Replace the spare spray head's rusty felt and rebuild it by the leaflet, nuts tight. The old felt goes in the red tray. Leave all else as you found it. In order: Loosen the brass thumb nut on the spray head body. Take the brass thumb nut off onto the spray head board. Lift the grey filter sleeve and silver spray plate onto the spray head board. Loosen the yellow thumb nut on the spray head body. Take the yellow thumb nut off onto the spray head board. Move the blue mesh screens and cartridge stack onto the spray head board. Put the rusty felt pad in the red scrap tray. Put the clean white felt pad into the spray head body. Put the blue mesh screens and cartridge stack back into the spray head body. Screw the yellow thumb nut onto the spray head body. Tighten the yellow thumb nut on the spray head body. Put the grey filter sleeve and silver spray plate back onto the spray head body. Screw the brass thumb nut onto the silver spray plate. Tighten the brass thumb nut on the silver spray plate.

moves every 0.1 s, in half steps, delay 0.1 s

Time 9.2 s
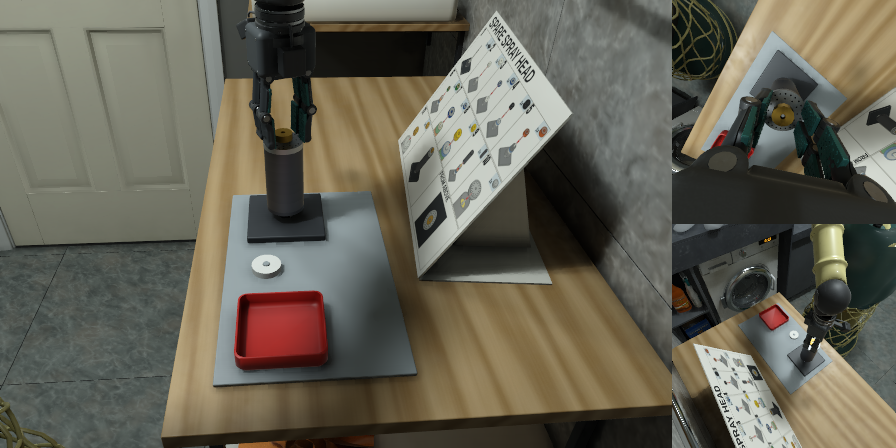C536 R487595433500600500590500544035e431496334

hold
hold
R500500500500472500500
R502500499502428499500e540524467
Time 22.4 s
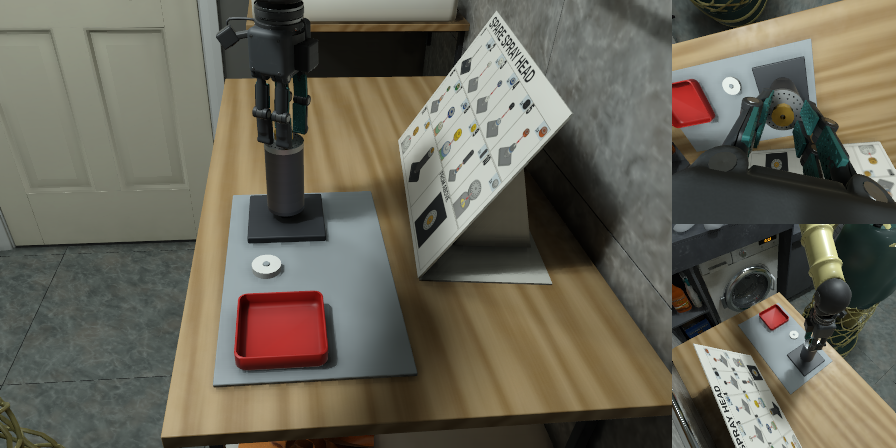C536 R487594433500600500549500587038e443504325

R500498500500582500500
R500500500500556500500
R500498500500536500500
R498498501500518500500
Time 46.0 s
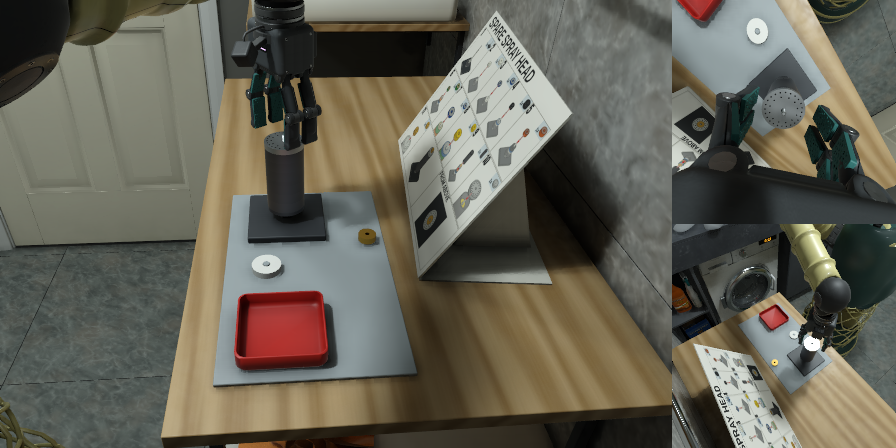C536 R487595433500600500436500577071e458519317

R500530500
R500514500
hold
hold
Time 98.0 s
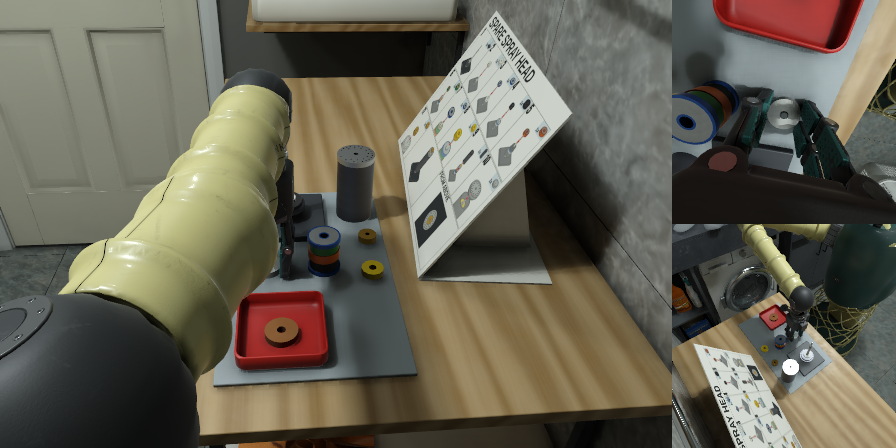C536 R482630403500600500400500497038e476554283

R498456501e493480497
R497434499500498500500e489474495
R500424500500494500500e486468497
R500410500500490500500e484464499
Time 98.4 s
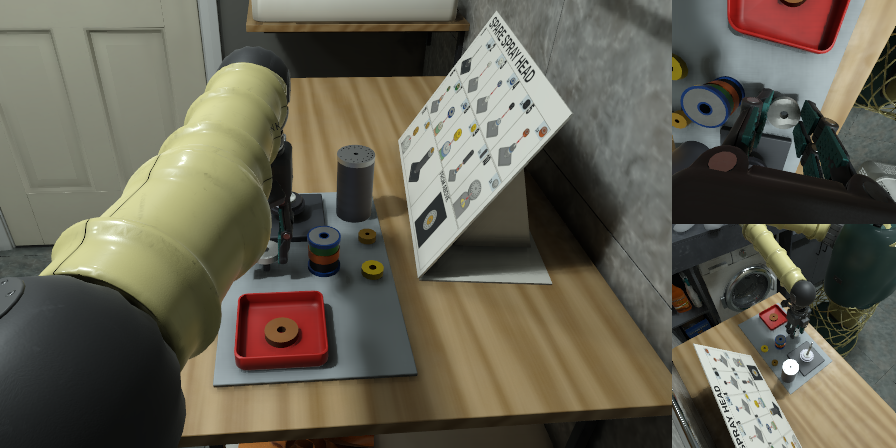C536 R481622403500600500400500497038e474551283

R498402504500488500500e484462501
R502402513500486500500e485462513
R503410525498486501500e488466528
R508422546498486501500e494472551
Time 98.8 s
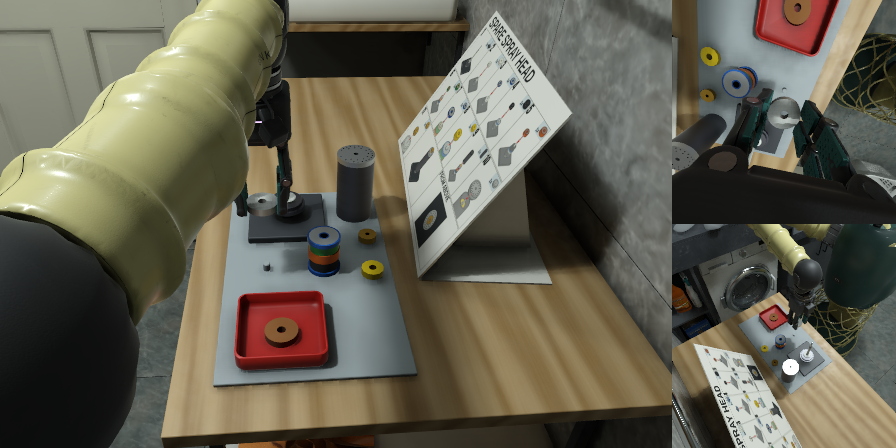C536 R482601404500600501401500488038e471543283

R511440568499486498500e499478572
R513466586500486500500e504490587
R514488590500486500500e504500590
R514500580502490499500e504506580
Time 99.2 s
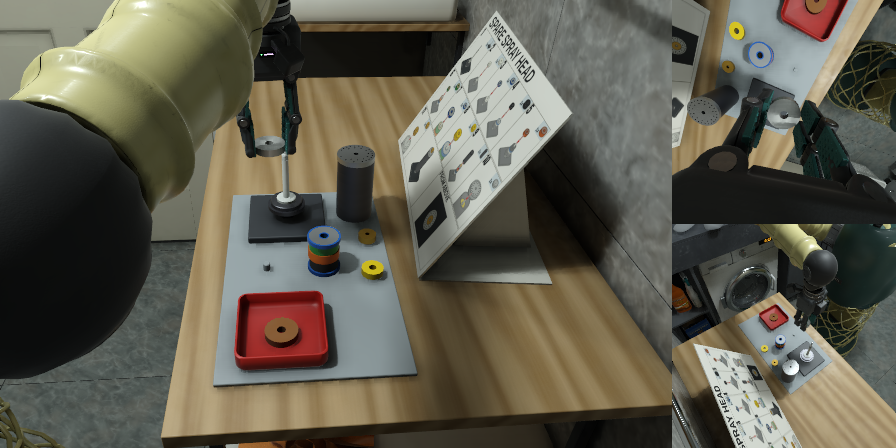C536 R484588417499600500403499477038e470538298

R512504567501494497500e503508564
R509510548501496497500
R505516528502498499500
R501510512
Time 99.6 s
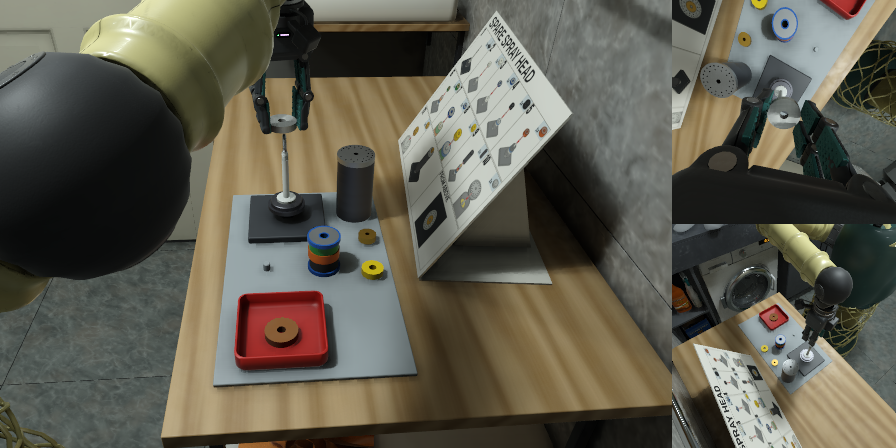C536 R487588432500600499404500472038e471539313

hold
R500500500
hold
hold
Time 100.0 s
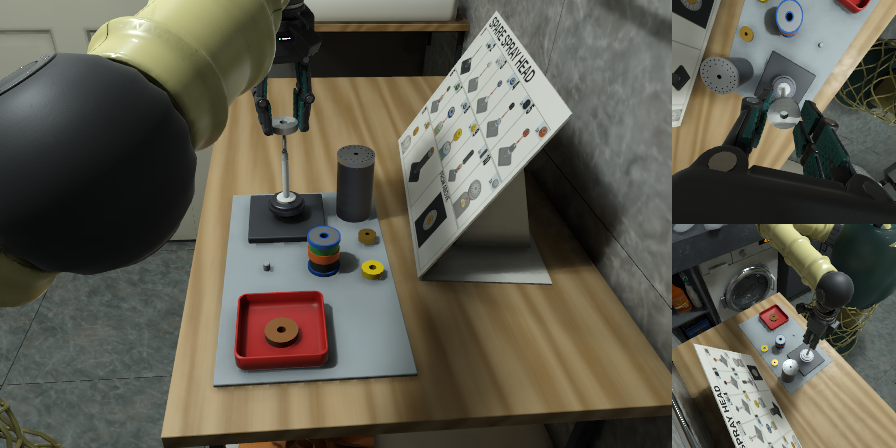C536 R487589433500600500404500472038e471540314

hold
R500512500
R500524500
R500534500
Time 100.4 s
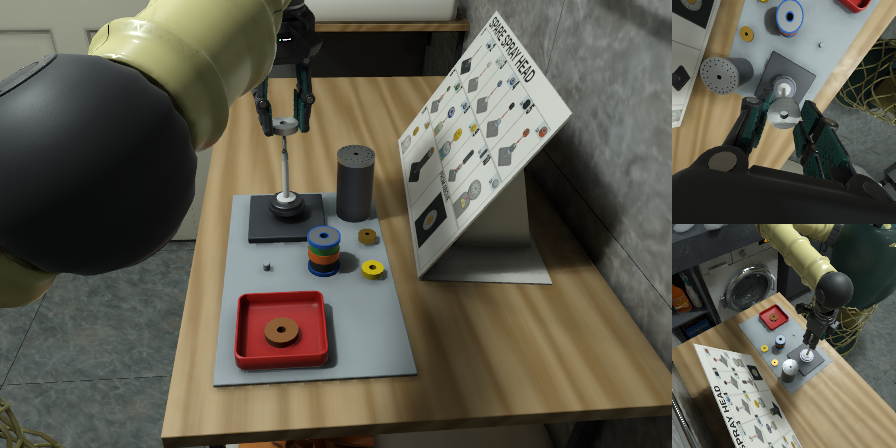C536 R487590433500600500404500472038e471540313

R500536500e509520499
R498532501e509520499
R500526500e507514503
R500514500
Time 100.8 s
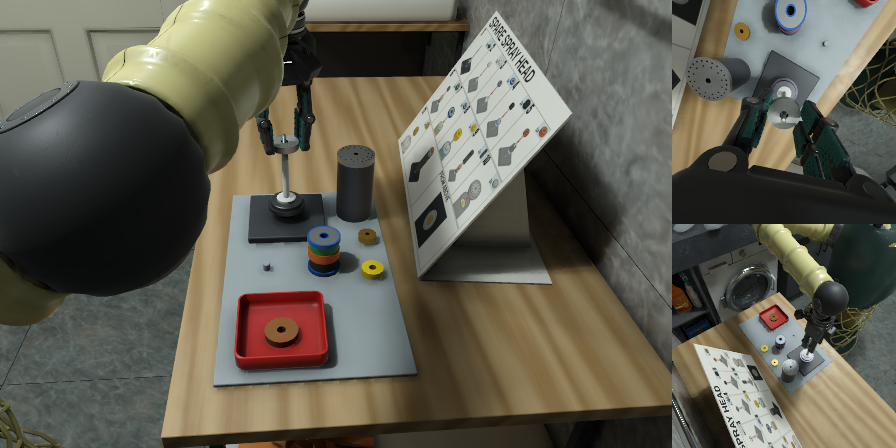C536 R487598433500600500404500472038e473544313

hold
hold
R500522500
R500546500
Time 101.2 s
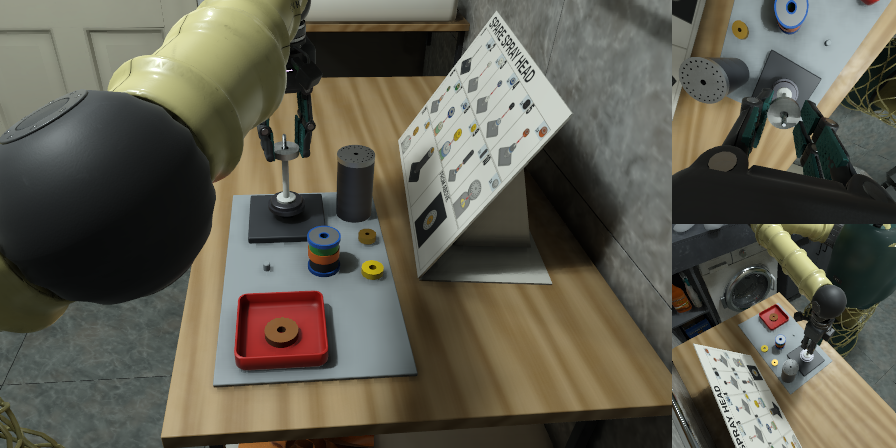C536 R487600433500600500404500472038e473544313

R501564502e513530501
R501568502e514536500
R500558500e512528499
R500542500e507518500
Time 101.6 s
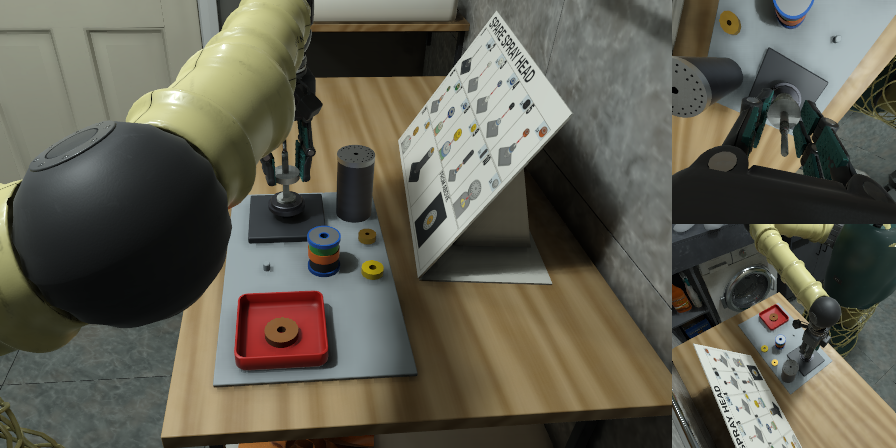C536 R487612433500600500404500472038e476550313

R500524500e504510499
hold
hold
hold
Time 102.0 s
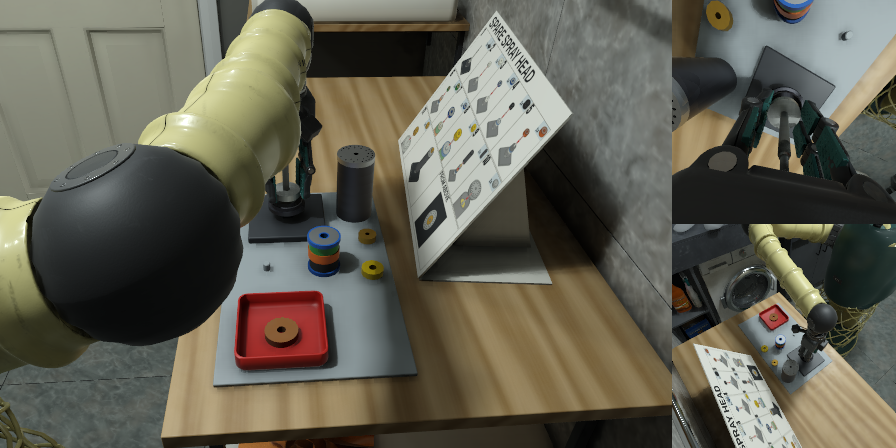C536 R487618433500600500404500472038e477552313

R500500500500500500520
hold
hold
hold
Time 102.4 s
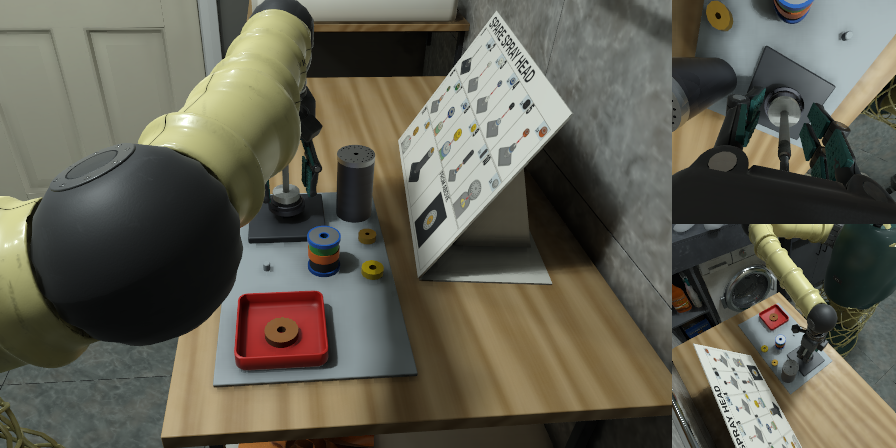C536 R487618433500600500404500472059e477552313

R500482500
R500454500e493480500
R498426501e488470501
R497412499e483462504
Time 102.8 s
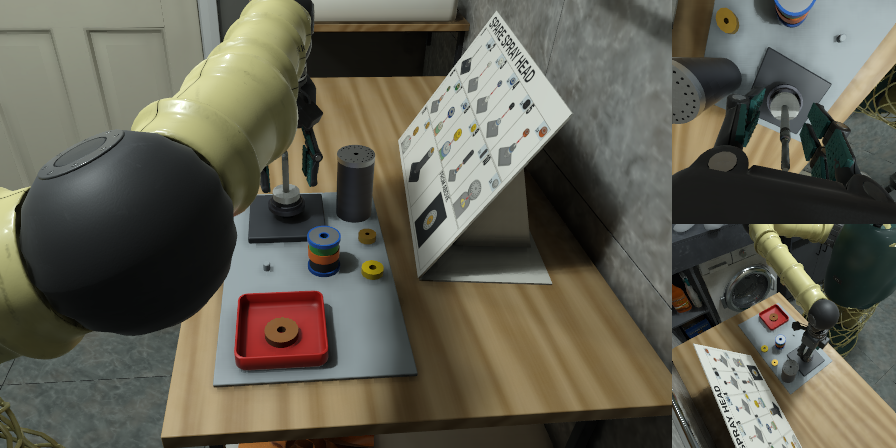C536 R487611433500600500404500472058e476550313

R501404497e480458499
R505404489e482460495
R518428466e489472474
R533464436e498490445
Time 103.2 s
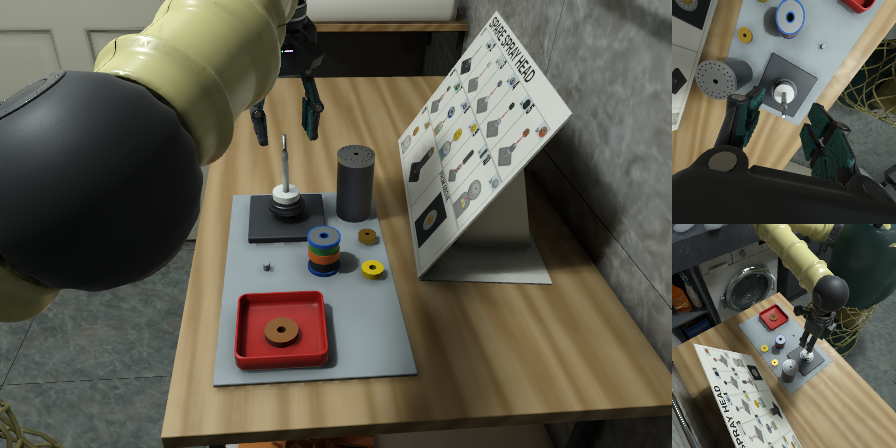C536 R488591431500600500404500472058e472542312

R546496415e504506424
R548512411e504514422
R543530422e507524429
R535556434e509532440
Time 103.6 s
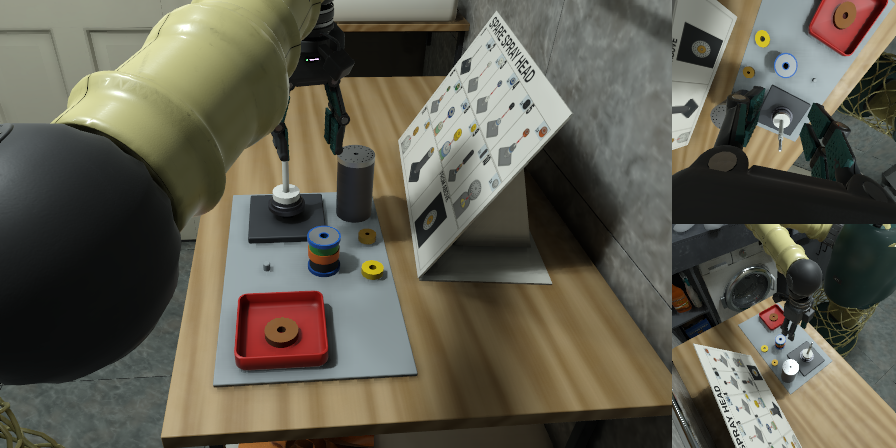C536 R497590414500600501404500472058e472542298

R525578456e512538458
R515582475e513540474
R505570489e513534486
R502556496e509524496
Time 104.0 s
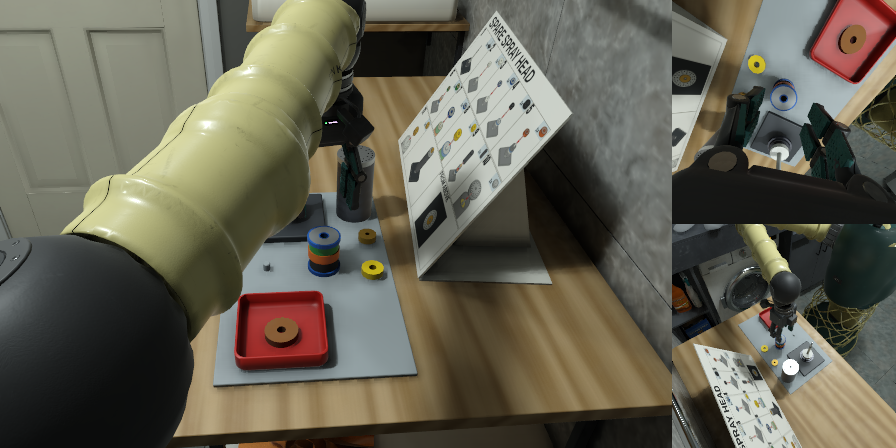C536 R502607405500600500404500472058e475550288

R502536499e506516498
R500516500
hold
hold
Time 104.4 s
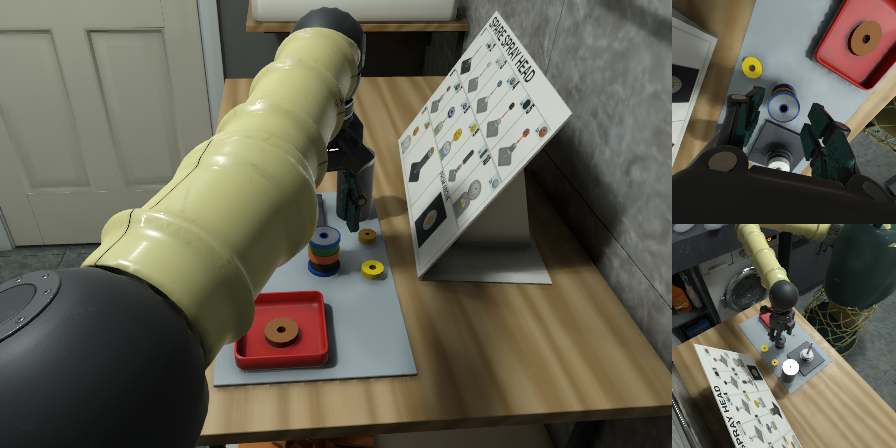C536 R502613405500600500404500472058e476554287

hold
R499524503
R499548503
R501564502e511532502
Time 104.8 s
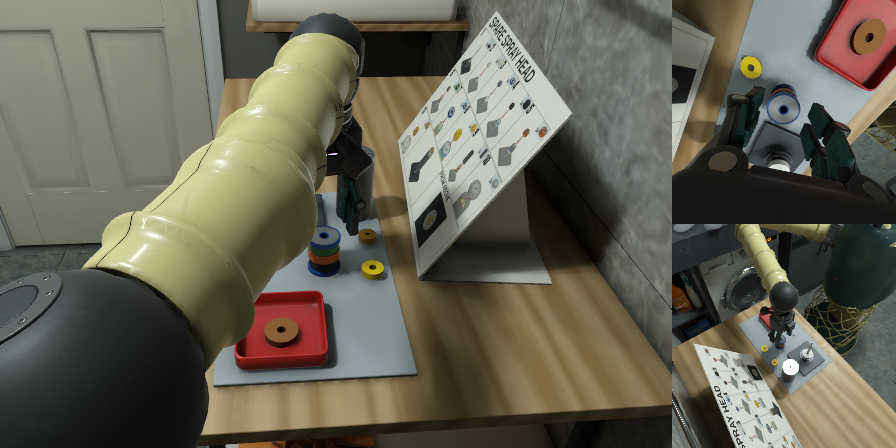C536 R502616405500600500404500472058e476554287

R501568502e513538501
R500560500e510532500
R498542501e506520501
R498522501
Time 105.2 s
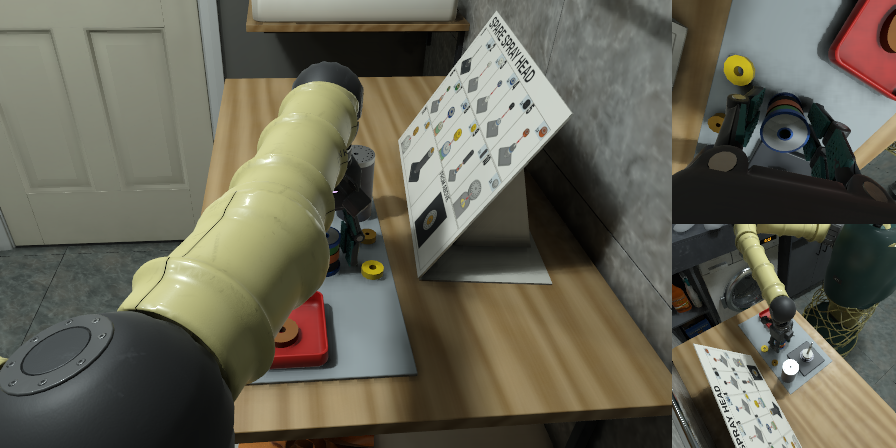C536 R502630405500600500404500471058e479561287

hold
hold
R500498500500500500480
hold
hold
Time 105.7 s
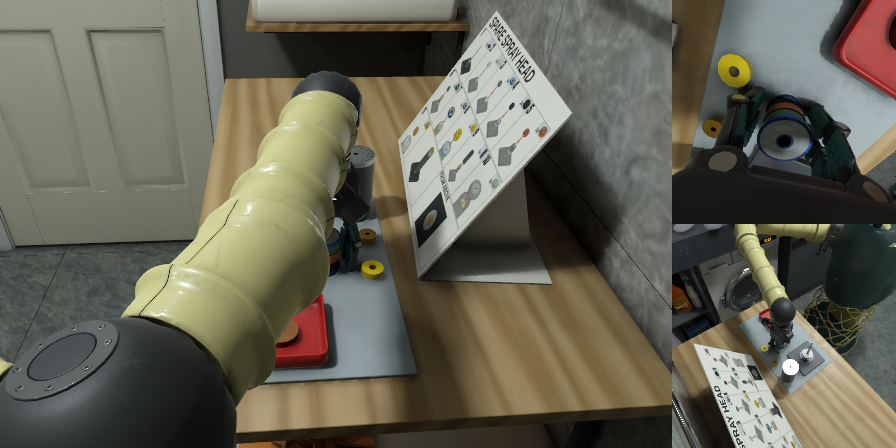C536 R502631405500600500404500471055e479562287

hold
hold
hold
R500480500
R500456500500500500490e494480499
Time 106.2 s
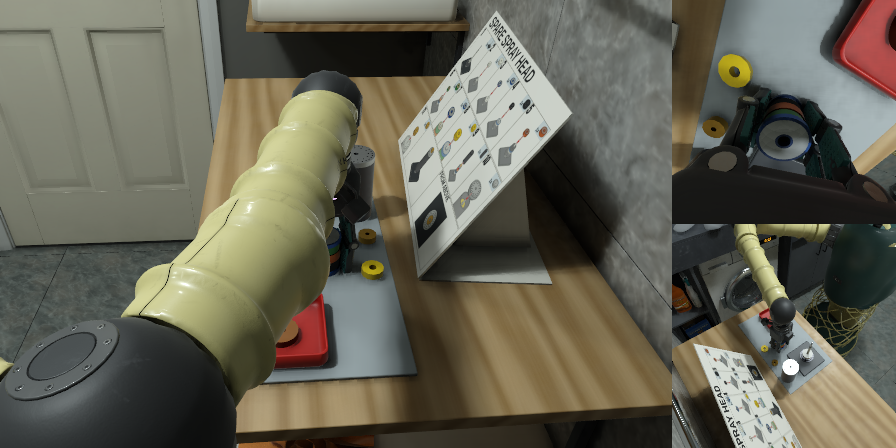C536 R502631405500600500404500471044e479562287

R497432499e491470497
R497420499e488464501
R498408501e486458505
R498400504e484454509
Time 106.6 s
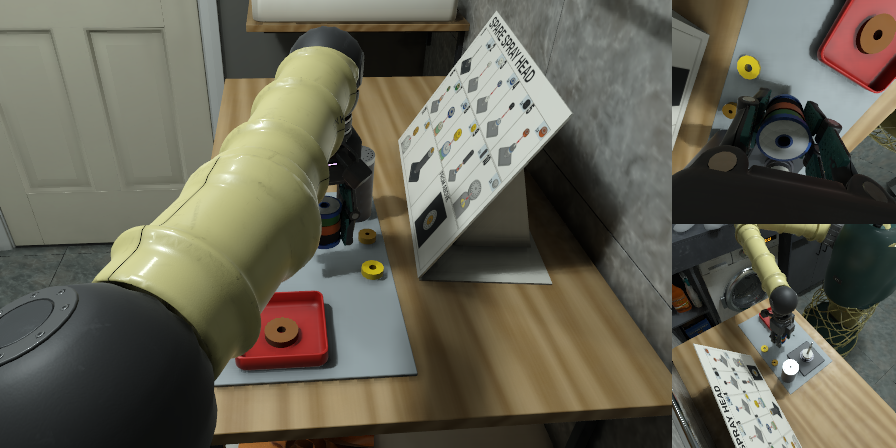C536 R502616405500600500404500472044e477556287

R492402513e484454516
R485408525e485456527
R476420546e488460545
R466440563e489466558
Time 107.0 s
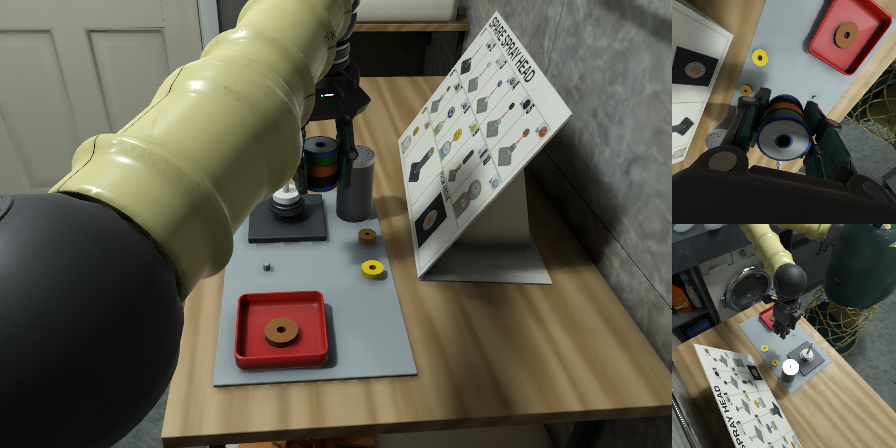C536 R500595409500600500404500472044e473546290

R459466575e492474569
R457488581e494484572
R461500573e497492566
R468502559e497496551
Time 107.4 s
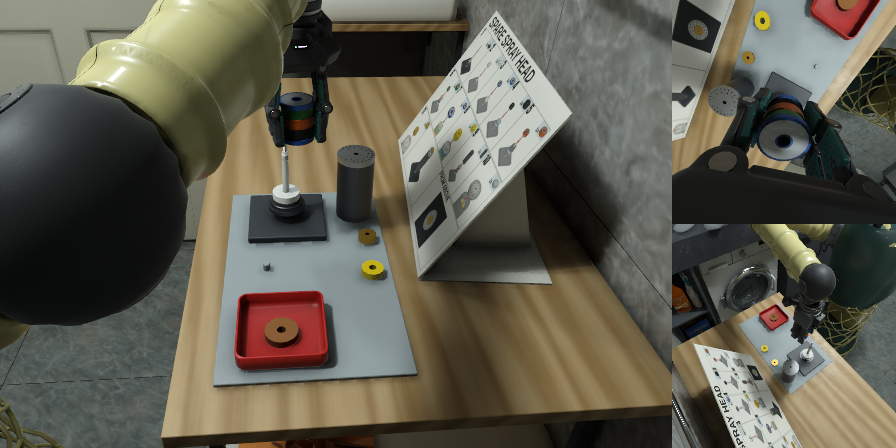C536 R491589425500600500404500472044e472540305

R477506540e498502536
R487510524
R495508511
hold
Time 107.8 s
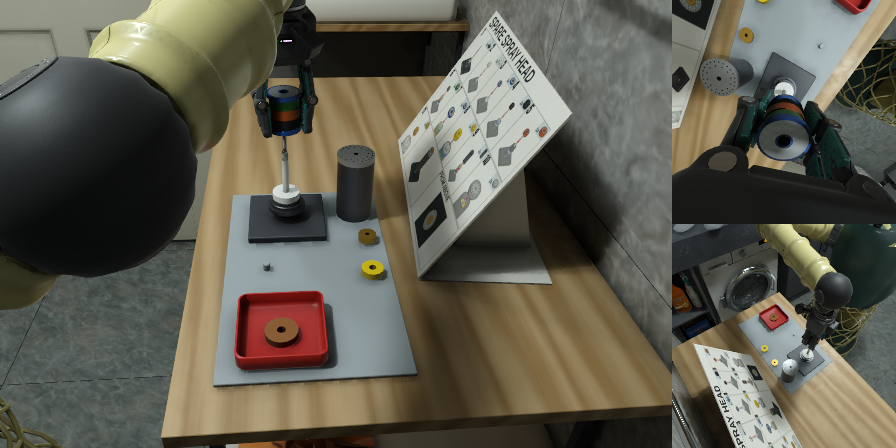C536 R487590433500600500404500472044e471540313

hold
R499512498
R500524500
R500534500
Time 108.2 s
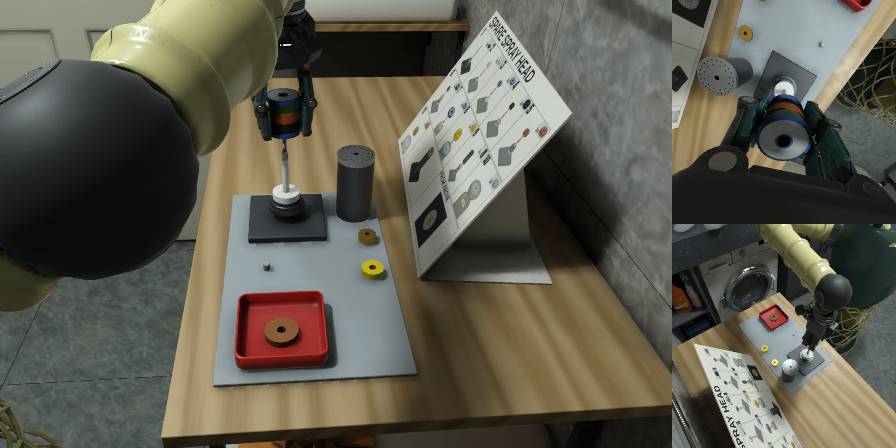C536 R487592433500600500404500472044e471541314

R500536500e509518499
R498532501e510520500
R500524500
R500512500
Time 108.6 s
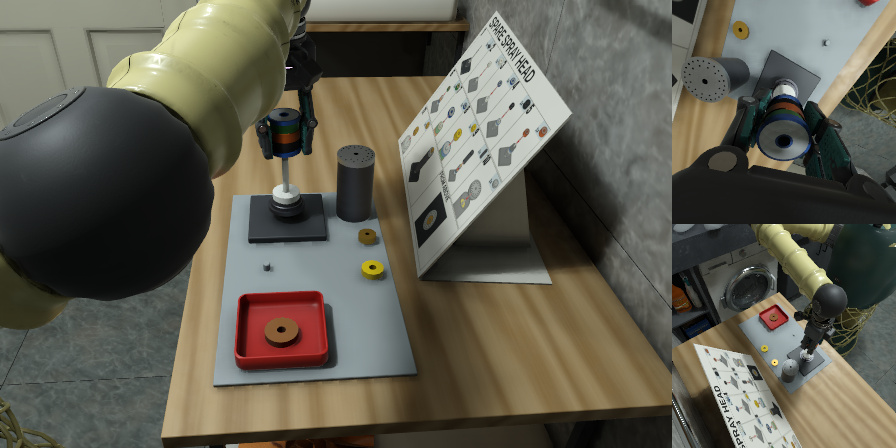C536 R487600433500600500404500472044e473544313

hold
hold
hold
R499516498
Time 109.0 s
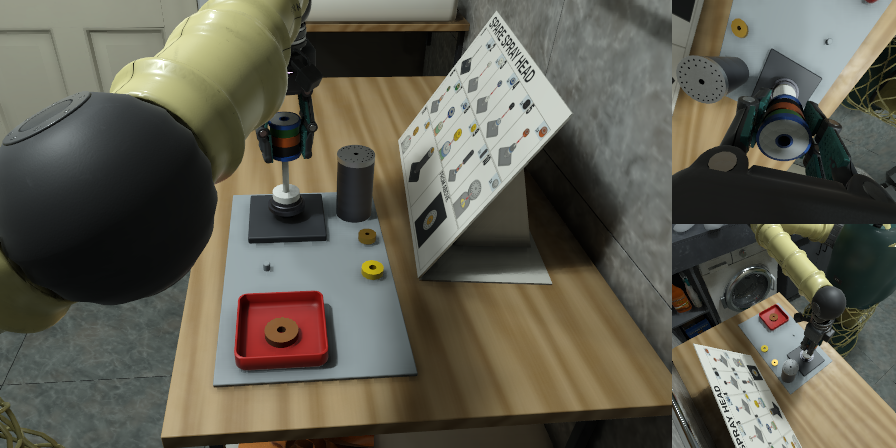C536 R487601433500600500404500472044e473545313

R499532498
R502542499e509520499
R502542499e510522500
R501544497e509520499
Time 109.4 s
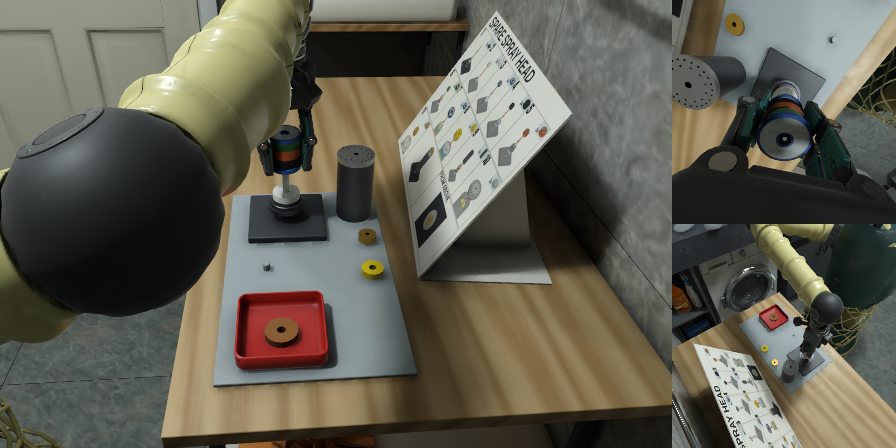C536 R487607433500600501404500472044e474547313

R501540497e507518500
R502538499e506516501
R502532499e505514504
R501518497
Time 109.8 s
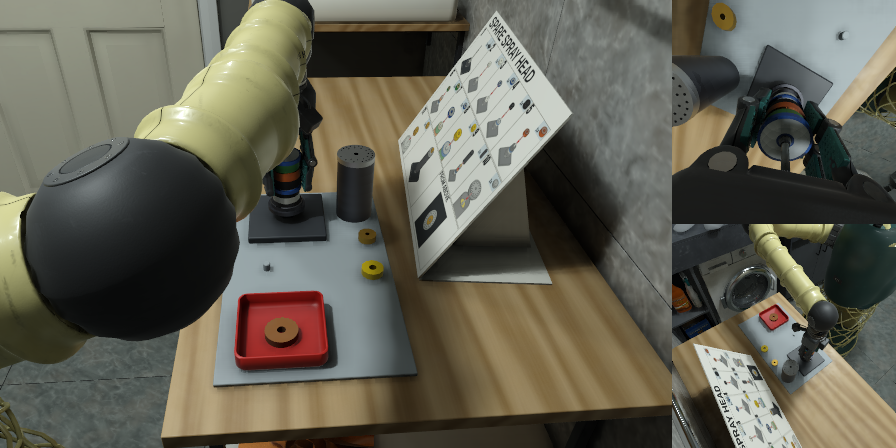C536 R487616433499600501404500472044e476551313

R501506497
hold
hold
R502502499500500500515
hold
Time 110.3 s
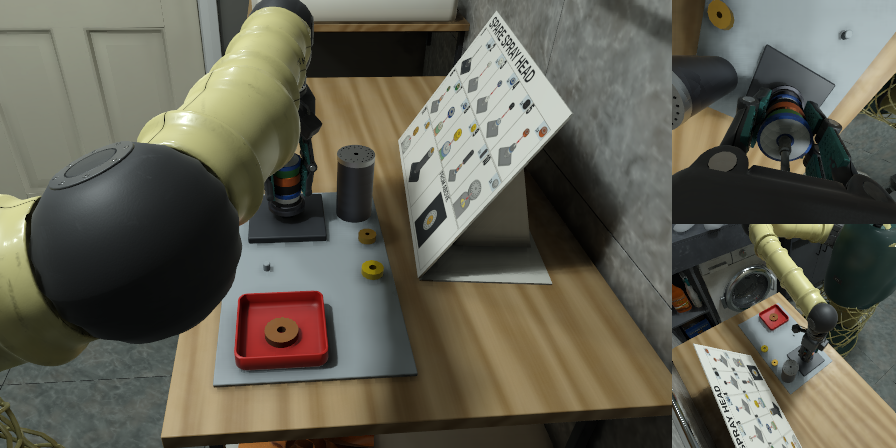C536 R487617433500600500404500471044e477552313

hold
hold
R498482501499498498500
R498452501499494498500
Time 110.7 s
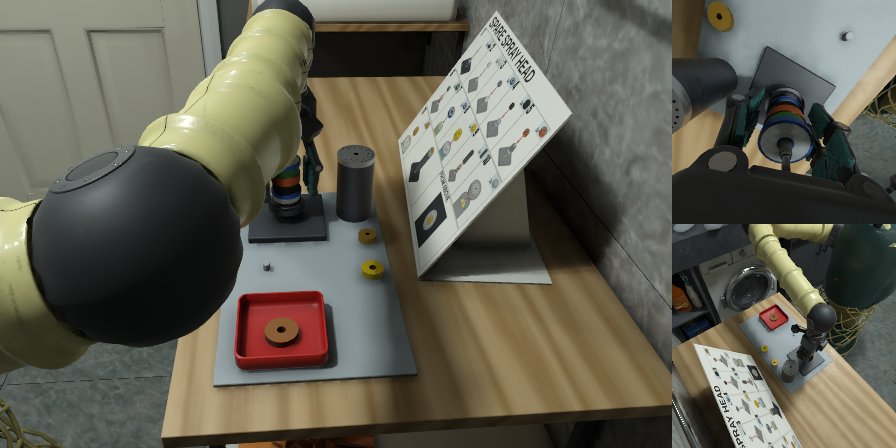C536 R487618433500600500404500472059e477552313

R497424499500488500500e489472498
R499410498500478500500e490474500
R505404494500470500500e488472501
R509408489500468500500e488472496
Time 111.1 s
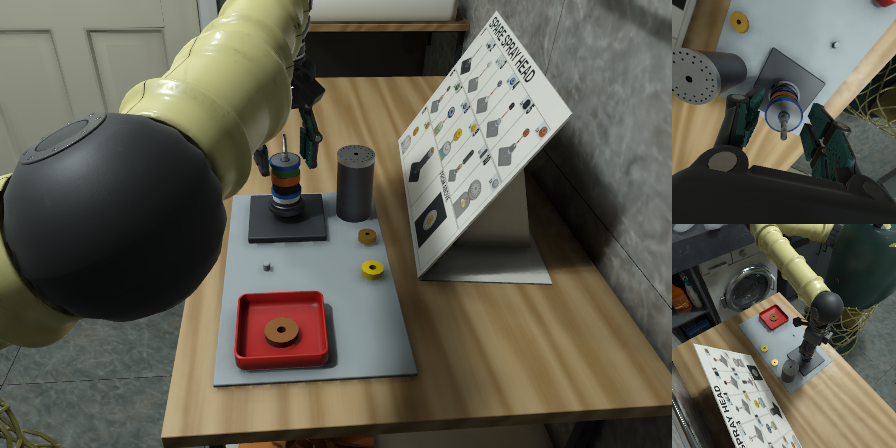C536 R487603433500600500407500462059e474547313

R527430472500468500500e495486482
R554466448500468500500e504506461
R571494431500468500500e510520444
R577502425500466500500e512524443
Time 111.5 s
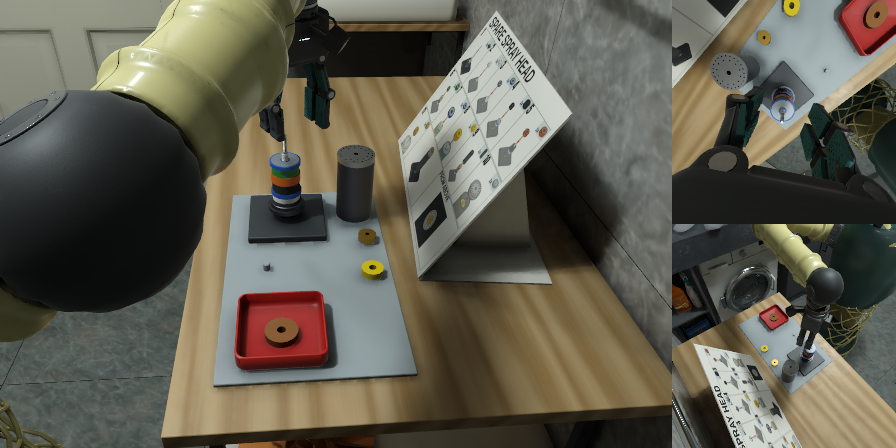C536 R493588427500600500419500441059e473544308

R572502428500466500500e510524447
R570510429499468498500e509528450
R566528434499470498500e510534454
R557554446499468498500e513544459
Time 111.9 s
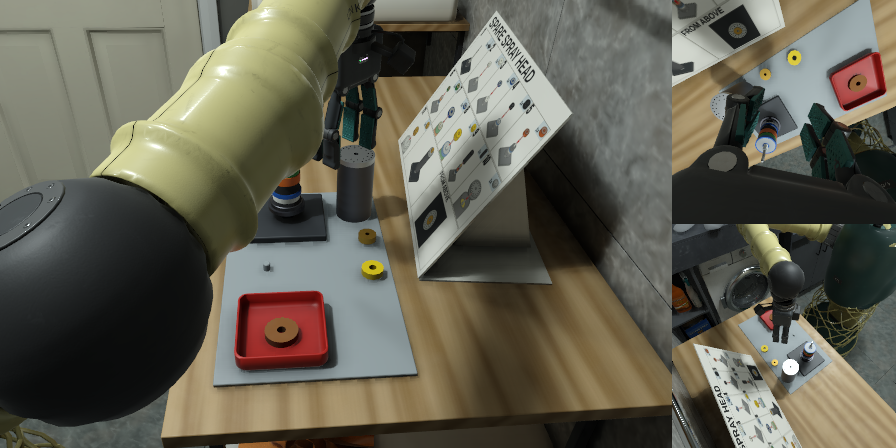C536 R509589411500600501437500423059e476550296

R541576462499468498500e513548466
R525592476500468500500e515552475
R511594488500470500500e514552481
R505590497499472498500e513548491
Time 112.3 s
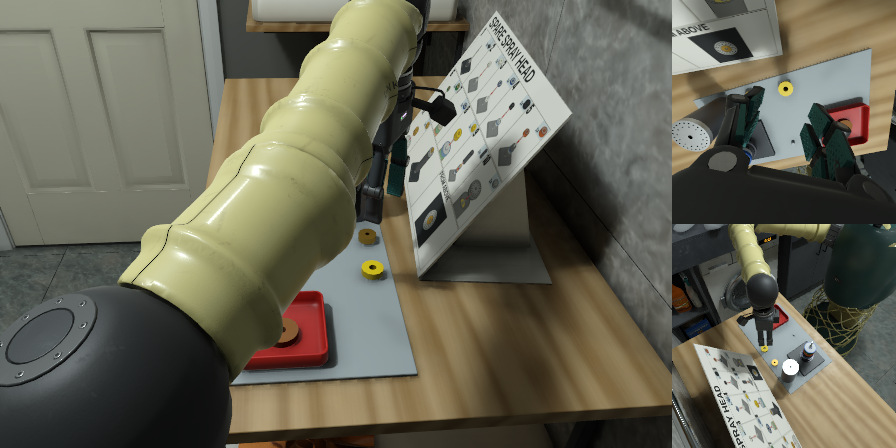C536 R519605402500600500457500409059e478560289

R501576502499478498500e510540498
R500556500500488500500e507530495
R499534498500494500500e503518493
R500514500
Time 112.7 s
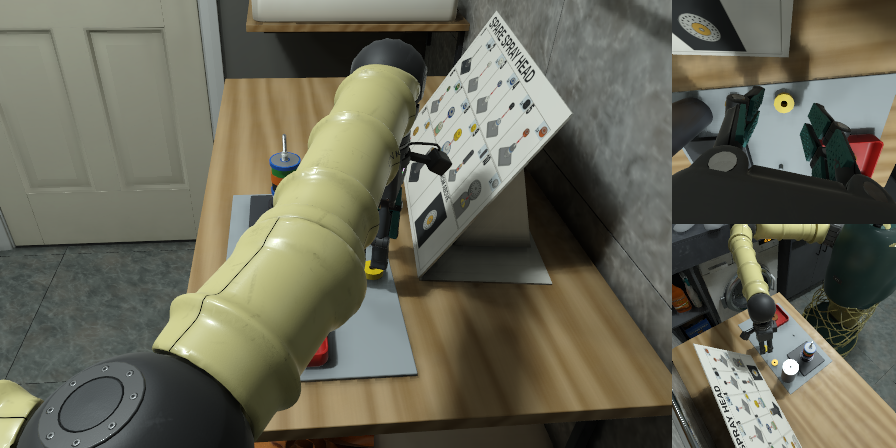C536 R519621401500600500473500404059e481569287

hold
hold
hold
R498516501500500500485
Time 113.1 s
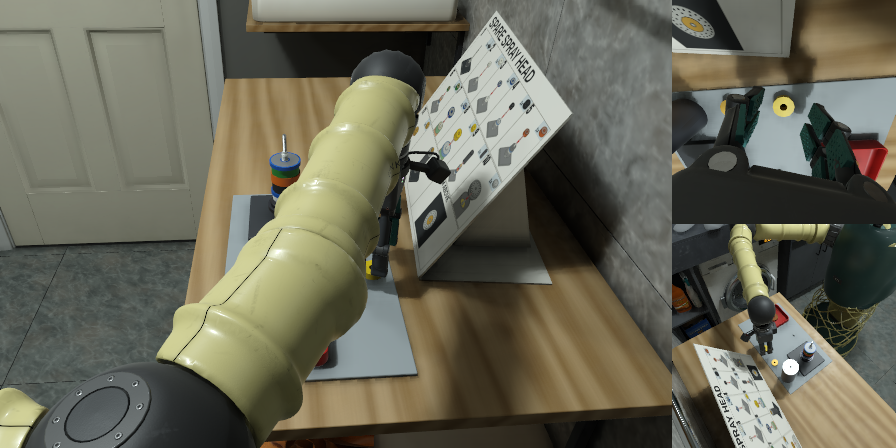C536 R519623401500600500474500403059e481570287

R498532501
R500538500
R501528502e503520498
R500514500
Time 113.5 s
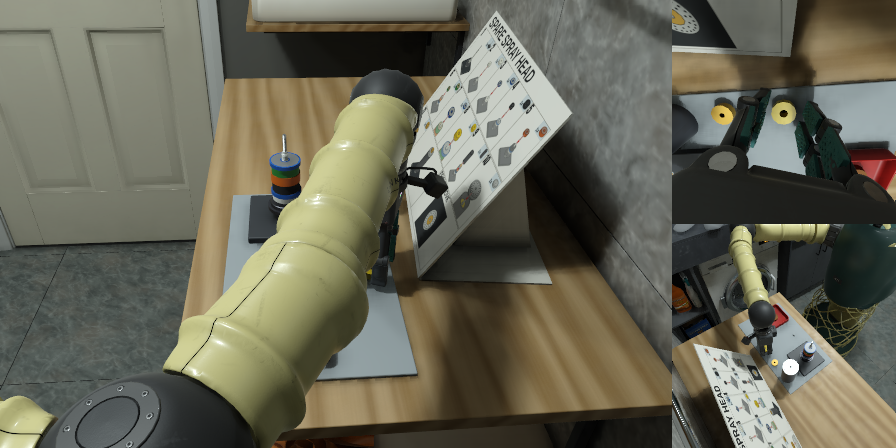C536 R519630401500600500474500403044e481572287

R500504500
hold
hold
R500500500500500500482
hold
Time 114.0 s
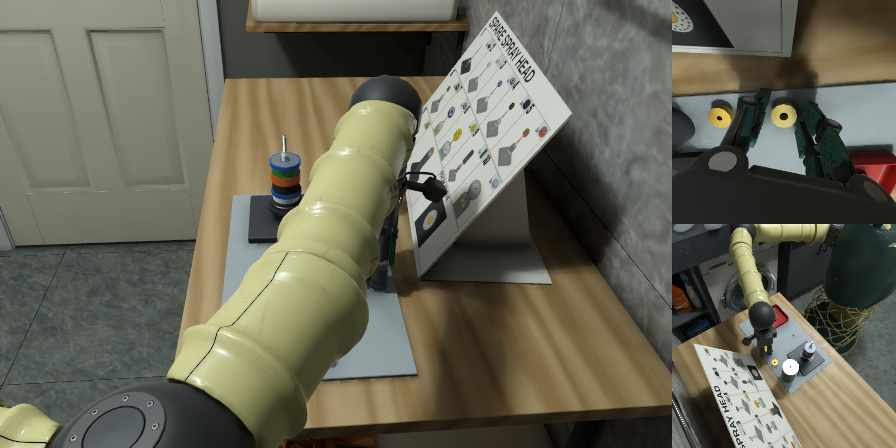C536 R519631401500600500474500403044e482574287

hold
R498500501500500500494
hold
hold
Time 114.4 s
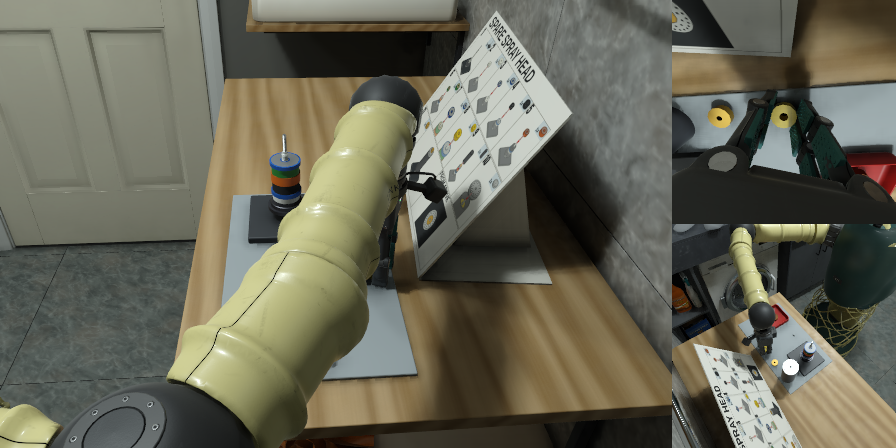C536 R519631401500600500474500403029e482574287

hold
hold
R500478500
R500454500500498500500
R500430500500490500500e494470502
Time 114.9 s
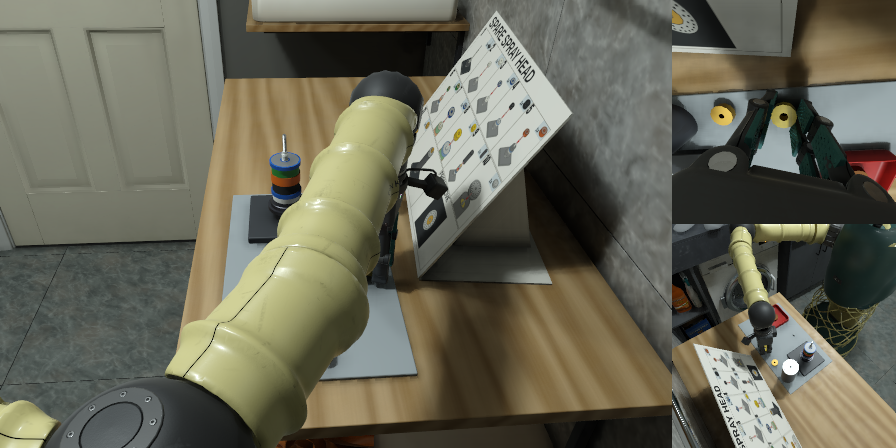C536 R519628401500600500474500403029e481573287

R498416501500482500500e493468505
R498406501500470500500e491462508
R495400503500460500500e490458514
R485400513500456500500e490458521
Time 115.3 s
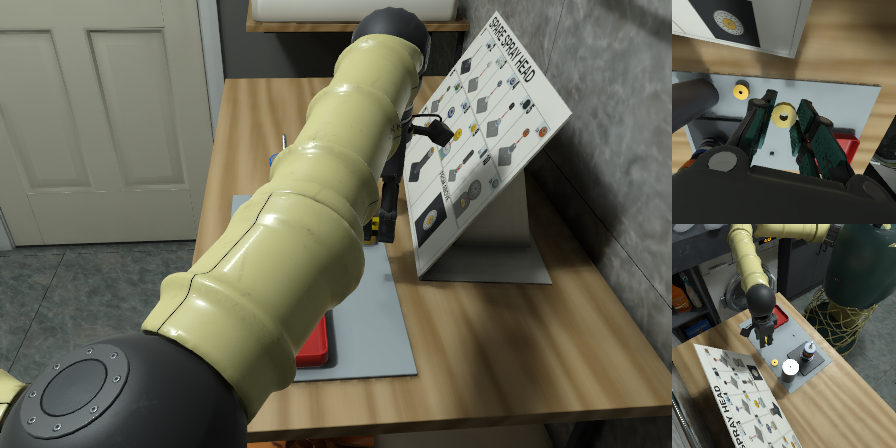C536 R519609401500600500492500400029e480565288

R475406524499454498500
R458426541499454498500e483438536
R442446557500456500500e484444543
R432470567500456500500e493470549
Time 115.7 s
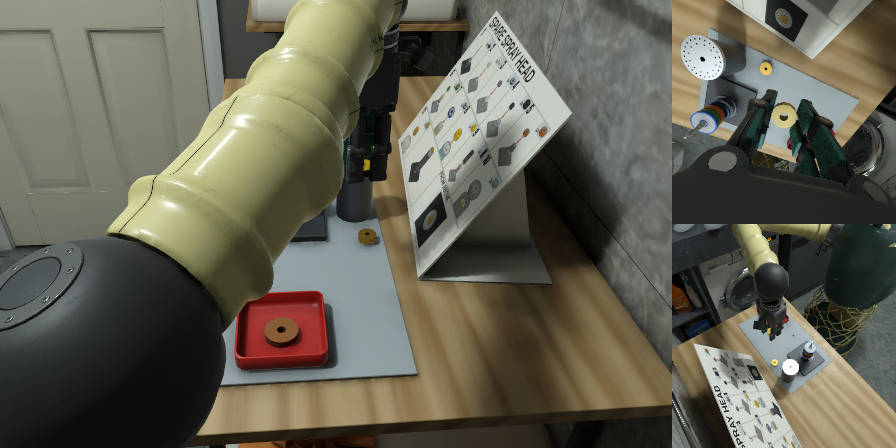C536 R512591408500600500526500403029e477554293

R430490571500456500500e499492552
R430498571500456500500e502500555
R429500569500458500500e500502556
R437502561501466502500e499502552
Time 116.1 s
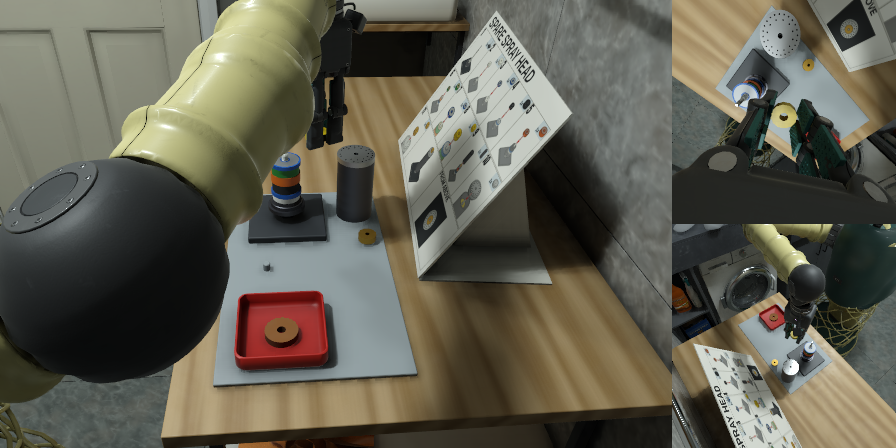C536 R497588423500600500556499417029e476550305

R449504550501474502500e500502542
R465508534500486500500e501504529
R479512519500496500500
R491508508
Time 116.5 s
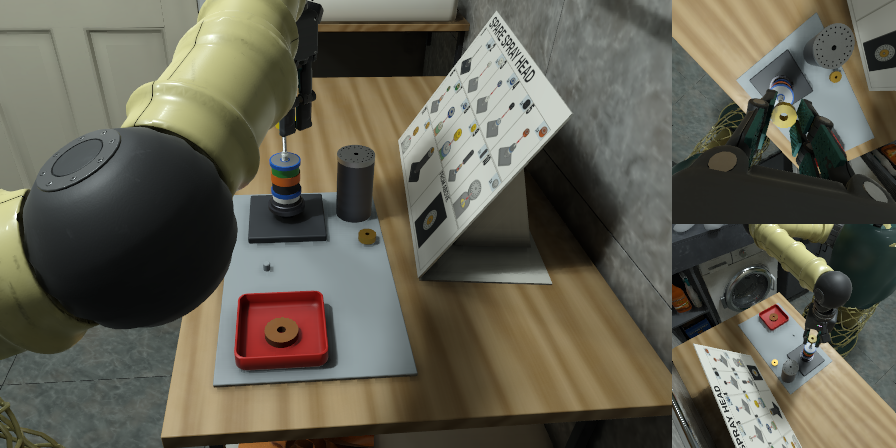C536 R487589433500600499569499427029e476550314

hold
hold
R500512500
R500524500
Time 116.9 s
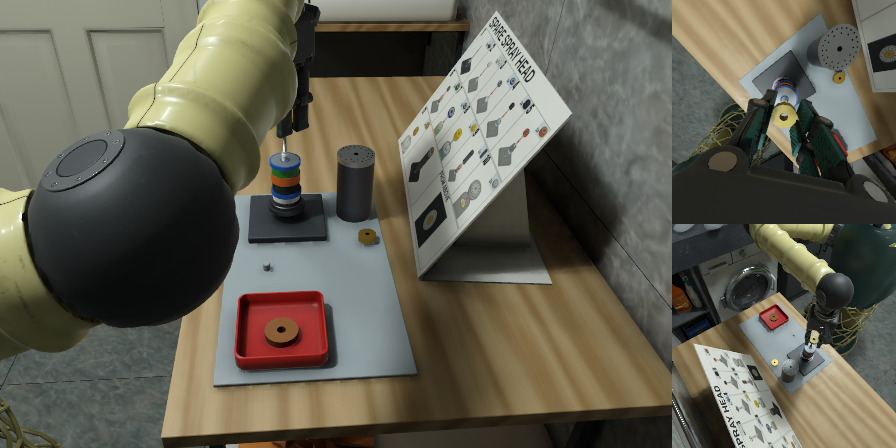C536 R487590433500600500569500427029e476551315

R501534502
R500538500
R500536500e508522497
R500526500e507520495
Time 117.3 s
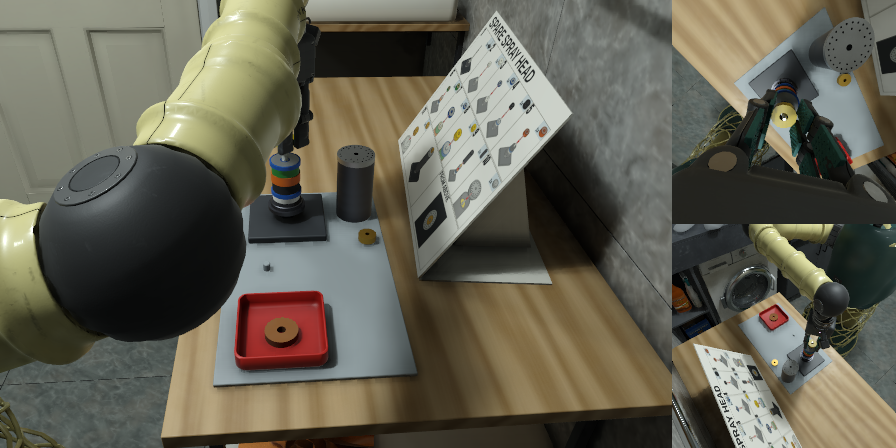C536 R487598433500600500569500427029e477553314

R500514500
hold
hold
hold
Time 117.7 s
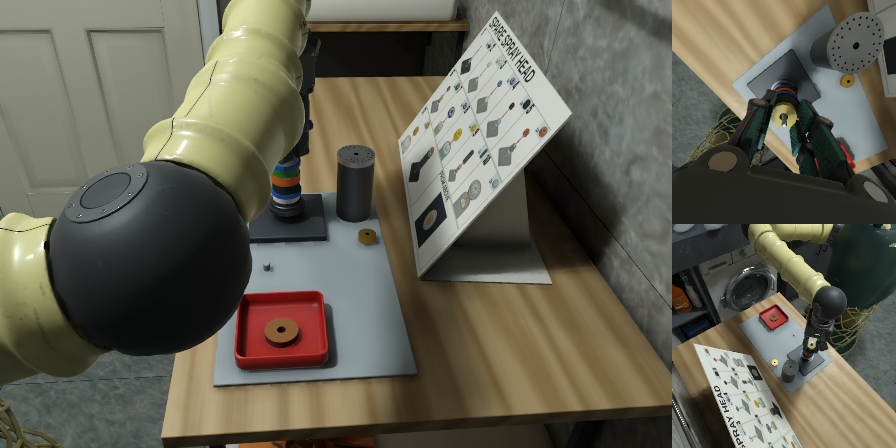C536 R487601433500600500568500427029e478556314

R500506500
R500510500
R500510500
R500504500500508500500
R498504501500544500500e497492499
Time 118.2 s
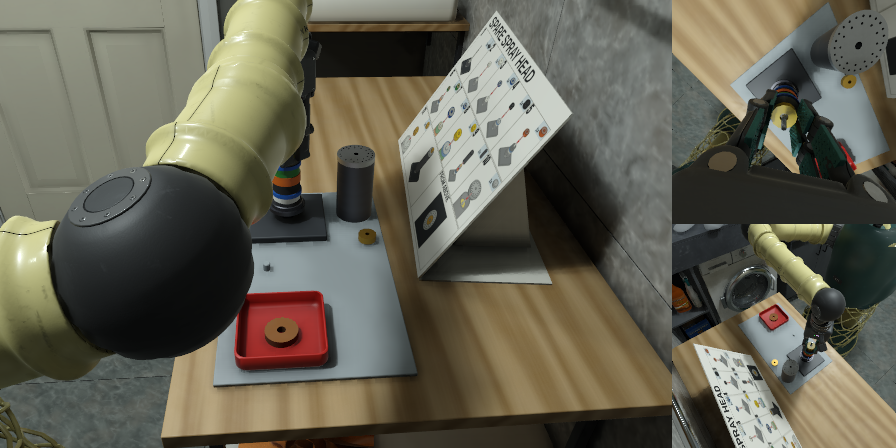C536 R487602433500600500568500427029e478556314

R498504501500582500500
R498504501500600500500e490472500
R498504501500604500500e490474500
R498504501500602500500
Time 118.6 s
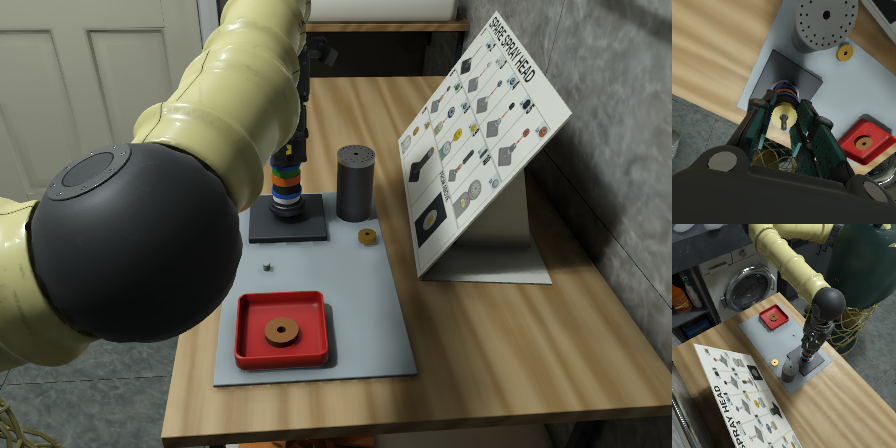C536 R487602433500600500524500403029e476552313

R498504501500604500500e486466500
R498504501498606501500
R498504501499606503500e485466503
R498504501500610500500e484464501
